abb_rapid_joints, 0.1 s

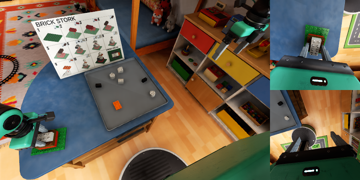R joints 104 70 -74 124 -69 111 -121, 422 -331 306, 0 0 -100, 0 -100 0, 110. L joints 77 85 -86 122 84 -83 -63, 434 443 64, 0 -1 -100, -98 18 0, 44. Torso joints 473. Base. Camera 199 184 607, 49 -27 -83, -37 -92 8
T_ROB_R: MoveAbsJ [104.4,69.7,-74.4,123.7,-68.8,110.6,-121.3], vmax, fine, tool0;
T_ROB_R: g_MoveTo 110.0;
T_ROB_L: MoveAbsJ [77.0,85.1,-85.8,122.0,84.2,-82.8,-63.3], vmax, fine, tool0;
T_ROB_L: g_MoveTo 43.6;
Set_torso [472.8];
Set_base [0.0,0.0,0.0];

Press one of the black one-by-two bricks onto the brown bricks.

T_ROB_L: MoveAbsJ [78.5,84.6,-84.0,122.4,86.0,-85.5,-62.0], vmax, fine, tool0;
T_ROB_L: g_MoveTo 45.7;
Set_base [-0.1,-0.1,0.0];
